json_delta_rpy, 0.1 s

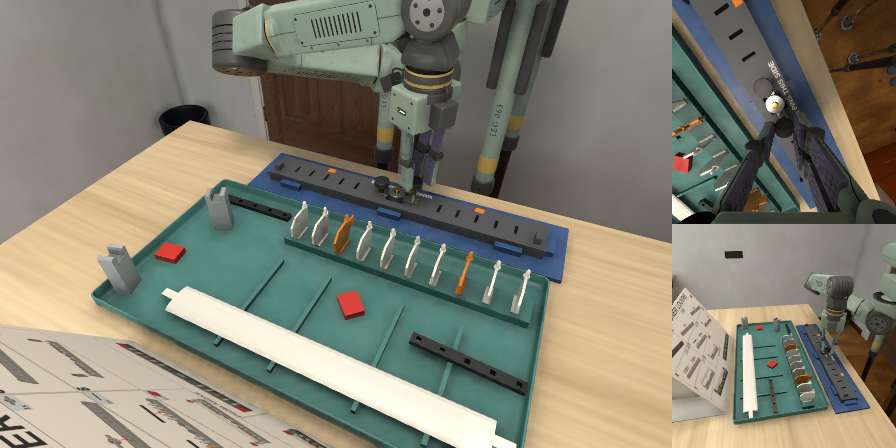R 491 111 81, 0 0 -100, -93 38 0, 24. Base. Camera 1009 312 468, -61 -42 -67, -55 83 -2

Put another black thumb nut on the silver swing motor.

{"arm": {"position": {"x": -0.5, "y": -0.1, "z": -2.5}, "grip": 0.16}}
